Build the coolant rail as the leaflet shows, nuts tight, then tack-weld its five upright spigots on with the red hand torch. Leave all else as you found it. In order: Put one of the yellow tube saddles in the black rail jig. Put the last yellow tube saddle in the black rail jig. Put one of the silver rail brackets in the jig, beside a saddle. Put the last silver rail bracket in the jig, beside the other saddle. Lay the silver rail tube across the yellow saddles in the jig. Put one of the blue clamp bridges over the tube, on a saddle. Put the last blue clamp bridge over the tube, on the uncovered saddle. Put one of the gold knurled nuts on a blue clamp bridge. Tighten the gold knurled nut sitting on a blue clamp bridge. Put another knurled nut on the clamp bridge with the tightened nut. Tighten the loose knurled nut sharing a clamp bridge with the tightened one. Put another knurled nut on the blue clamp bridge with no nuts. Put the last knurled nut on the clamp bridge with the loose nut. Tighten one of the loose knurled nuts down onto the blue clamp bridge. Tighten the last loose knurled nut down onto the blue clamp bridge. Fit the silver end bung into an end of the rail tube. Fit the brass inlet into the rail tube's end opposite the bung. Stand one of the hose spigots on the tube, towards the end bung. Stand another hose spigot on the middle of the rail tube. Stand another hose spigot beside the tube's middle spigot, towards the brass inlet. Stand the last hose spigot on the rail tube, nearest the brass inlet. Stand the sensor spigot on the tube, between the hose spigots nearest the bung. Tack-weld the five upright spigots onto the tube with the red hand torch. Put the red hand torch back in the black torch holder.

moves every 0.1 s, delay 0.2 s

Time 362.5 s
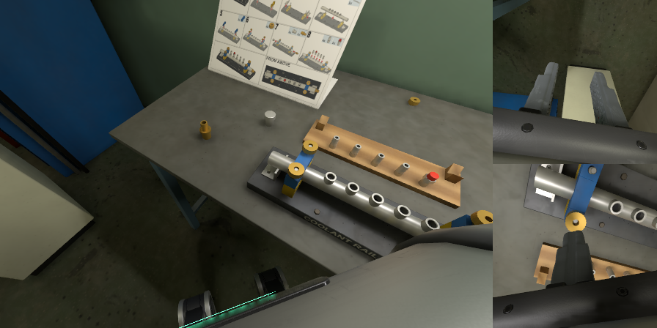C553 R589560279493600496400493505000e621531220 L397547284492599506438500421038e373519220 E483554

R500500500496555498500
R500500500496555498500
R500500500496556498500
R500500500496556498500e493483495
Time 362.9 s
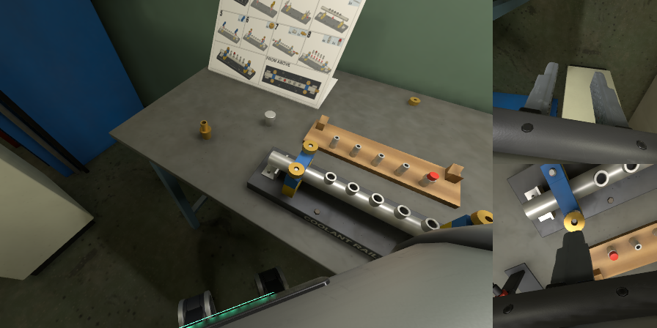C553 R589560279493600496435498576000e618522216 L397547284492599506438500421038e373519220 E483554

R500500500496556498500e497495498
R500499500496556498500e500502501
R500500500496556498500e501504501
R500500500496556498500e499499500
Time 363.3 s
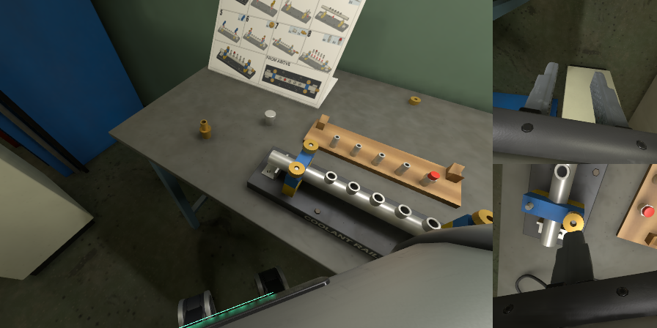C553 R589560279493600496516505599000e616514214 L397546284492599506438500421038e374519220 E483554

R500500500495555498500e500498500
R500500500495555497500e501499501
R500500500496556497500e500500500
R500500500496556497500e501503500
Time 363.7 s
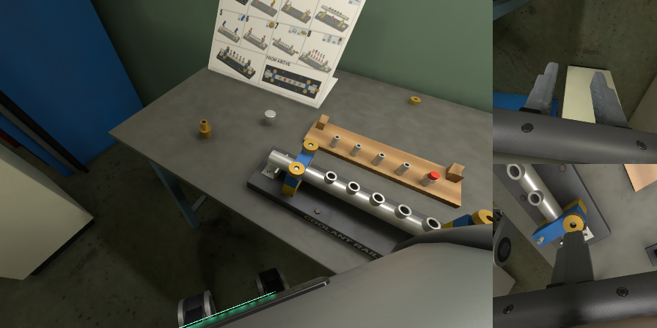C553 R589560279492600496585509552000e616514214 L397546284492599506438500421038e374519220 E483554

R500500500496556498500e499499499
R500500500496556498500e499499499
R500500500496556498500e500501500
R500500500496555498500e500501501
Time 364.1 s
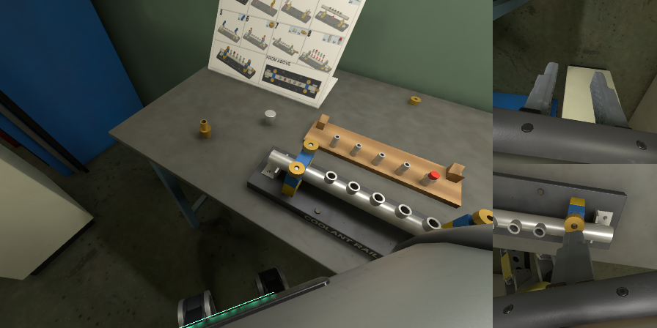C553 R589560279493600496598506480000e616514214 L397546284492599506438500421038e373519220 E483554

R500500500495556497500e501499501
R500500500495556497500e501499501
R500500500496555498500e499499500
R500500500496556498500e500501499
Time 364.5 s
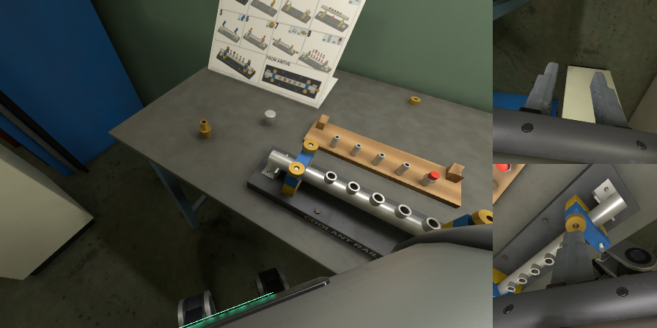C553 R589560279492600496549500413000e616514214 L397546284492599506438500421038e373519220 E483554

R500500500496556498500
R500500500496556498500e494487497
R500500500496543498500e500497500
R500500500498520499500
